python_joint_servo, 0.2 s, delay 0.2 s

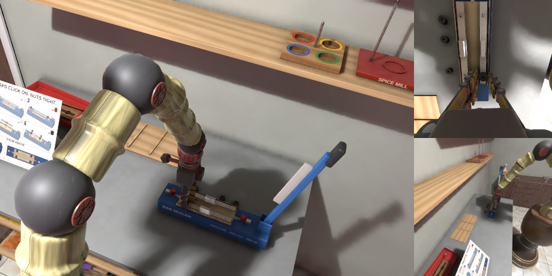R joints 2 18 39 92 0 31 81, 565 -17 99, 0 0 -100, -99 -12 0, 27. Torso joints 258. Base. Camera -122 -318 1081, 69 26 -68, 43 -90 9
arm.servo_j([0.032, 0.314, 0.676, 1.601, -0.003, 0.548, 1.416])
arm.gripper.move(0.027)
torso.move(0.258)
base.move(0.000, 0.000, 0.000)

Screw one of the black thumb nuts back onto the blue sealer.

arm.servo_j([0.031, 0.314, 0.676, 1.602, -0.007, 0.545, 0.412])
